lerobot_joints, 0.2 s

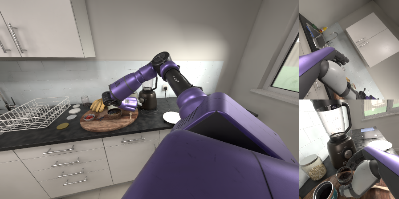R joints -53 138 33 96 -106 97 20, 782 -751 78, 48 -54 -69, -75 -67 0, 91, tips 27 23 218, 41 140 220, 11 140 219, -17 70 116, -37 68 104. L joints 28 16 -13 138 43 -56 96, 649 54 369, 12 -98 14, -99 -12 0, 168, tips 26 18 216, 37 -182 218, 7 -183 219, -22 -184 213, -49 -181 180. Torso joints 409. Camera 110 -77 569, 50 -76 -41, -83 -55 1
{"right_j1.pos": -53.5, "right_j2.pos": 138.3, "right_j3.pos": 32.9, "right_j4.pos": 95.8, "right_j5.pos": -106.5, "right_j6.pos": 97.2, "right_j7.pos": 19.7, "right_grip.pos": 54, "right_thumb_x.pos": 26.5, "right_thumb_y.pos": 23.4, "right_thumb_z.pos": 217.9, "right_index_x.pos": 41.3, "right_index_y.pos": 140.5, "right_index_z.pos": 219.6, "right_middle_x.pos": 10.7, "right_middle_y.pos": 140.4, "right_middle_z.pos": 219.2, "right_ring_x.pos": -17.2, "right_ring_y.pos": 70.4, "right_ring_z.pos": 115.6, "right_little_x.pos": -37.3, "right_little_y.pos": 68.4, "right_little_z.pos": 104.1, "left_j1.pos": 28.5, "left_j2.pos": 15.9, "left_j3.pos": -12.7, "left_j4.pos": 138.4, "left_j5.pos": 43.4, "left_j6.pos": -55.6, "left_j7.pos": 95.8, "left_grip.pos": 100, "left_thumb_x.pos": 26.2, "left_thumb_y.pos": 18.5, "left_thumb_z.pos": 216.2, "left_index_x.pos": 36.9, "left_index_y.pos": -182.3, "left_index_z.pos": 218.3, "left_middle_x.pos": 7.0, "left_middle_y.pos": -182.9, "left_middle_z.pos": 219.3, "left_ring_x.pos": -21.9, "left_ring_y.pos": -184.0, "left_ring_z.pos": 212.7, "left_little_x.pos": -49.1, "left_little_y.pos": -180.7, "left_little_z.pos": 180.0, "t1.pos": 408.7}

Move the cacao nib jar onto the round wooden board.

{"right_j1.pos": -53.5, "right_j2.pos": 138.3, "right_j3.pos": 32.9, "right_j4.pos": 95.8, "right_j5.pos": -106.5, "right_j6.pos": 97.2, "right_j7.pos": 19.7, "right_grip.pos": 45, "right_thumb_x.pos": 26.5, "right_thumb_y.pos": 32.4, "right_thumb_z.pos": 217.9, "right_index_x.pos": 41.3, "right_index_y.pos": 132.3, "right_index_z.pos": 219.6, "right_middle_x.pos": 10.7, "right_middle_y.pos": 132.4, "right_middle_z.pos": 219.2, "right_ring_x.pos": -17.3, "right_ring_y.pos": 70.5, "right_ring_z.pos": 115.7, "right_little_x.pos": -37.0, "right_little_y.pos": 68.6, "right_little_z.pos": 104.2, "left_j1.pos": 28.5, "left_j2.pos": 15.9, "left_j3.pos": -12.7, "left_j4.pos": 138.4, "left_j5.pos": 43.4, "left_j6.pos": -55.6, "left_j7.pos": 95.8, "left_grip.pos": 100, "left_thumb_x.pos": 26.2, "left_thumb_y.pos": 18.5, "left_thumb_z.pos": 216.2, "left_index_x.pos": 36.9, "left_index_y.pos": -182.3, "left_index_z.pos": 218.3, "left_middle_x.pos": 7.0, "left_middle_y.pos": -182.9, "left_middle_z.pos": 219.3, "left_ring_x.pos": -22.0, "left_ring_y.pos": -184.0, "left_ring_z.pos": 212.7, "left_little_x.pos": -49.1, "left_little_y.pos": -180.7, "left_little_z.pos": 180.0, "t1.pos": 408.7}
